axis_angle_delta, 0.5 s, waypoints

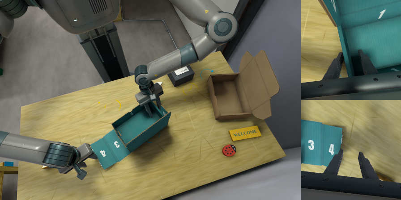R 574 -302 41, 0 -1 -100, 17 -99 1, 49. L 497 90 18, 36 2 -93, 8 -100 1, 49. Base. Camera 769 -34 836, -39 15 -91, 45 89 -5

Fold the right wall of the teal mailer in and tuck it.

right position: -0.6 4.7 1.7; rotation: 0.99 0.16 -0.01 17.6; gripper: 5.1
left position: -0.2 0.0 -1.9; rotation: 0.81 0.56 -0.16 1.8; gripper: 5.0
base: 0.0 0.0 0.0
